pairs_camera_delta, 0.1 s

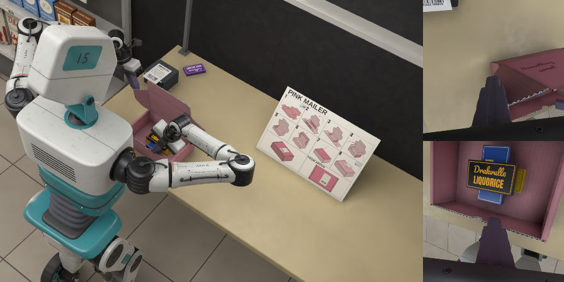R -223 34 1941, -44 34 83, 68 73 6, 0. L -303 -201 2021, 22 70 68, 77 30 -56, 0. Base. Camera 1635, 11 -62 -77

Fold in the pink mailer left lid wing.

R: position x=-1 y=+6 z=+6 rotation rx=-0.5 ry=+0.2 rz=-0.1 | L: position x=+8 y=+22 z=-16 rotation rx=+2.2 ry=+2.0 rz=-0.7 | base forward=+0 left=+0 turn_left=+0.0
